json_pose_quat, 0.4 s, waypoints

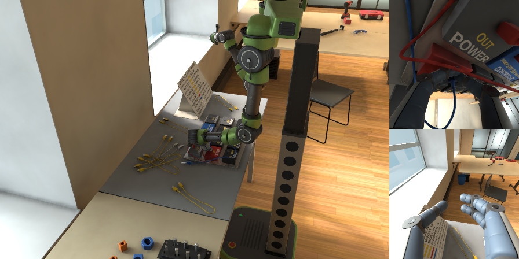R 469 -635 509, 15 -92 -35, -98 -19 9, 24, tips 0 -21 145, 12 20 147, -12 20 147. L 355 -16 55, -32 -43 -84, 57 -80 19, 0, tips 0 8 143, 12 3 140, -12 -15 145. Base. Camera -127 1641 1313, 27 -79 -55, -95 -31 -2
{"right": {"position": [0.469, -0.635, 0.509], "rotation": [0.389, 0.650, -0.502, 0.417], "gripper": 0.024, "thumb": [0.000, -0.021, 0.145], "index": [0.012, 0.020, 0.147], "middle": [-0.012, 0.020, 0.147]}, "left": {"position": [0.355, -0.016, 0.055], "rotation": [0.166, 0.922, 0.269, -0.224], "gripper": 0.000, "thumb": [0.000, 0.008, 0.143], "index": [0.012, 0.003, 0.140], "middle": [-0.012, -0.015, 0.145]}, "base": [0.000, 0.000, 0.000]}

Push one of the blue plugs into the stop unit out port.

{"right": {"index": [0.012, 0.020, 0.146]}, "left": {"position": [0.353, -0.016, 0.047], "rotation": [0.165, 0.923, 0.270, -0.222], "thumb": [0.000, -0.013, 0.131], "index": [0.012, 0.007, 0.138], "middle": [-0.012, 0.008, 0.136]}}
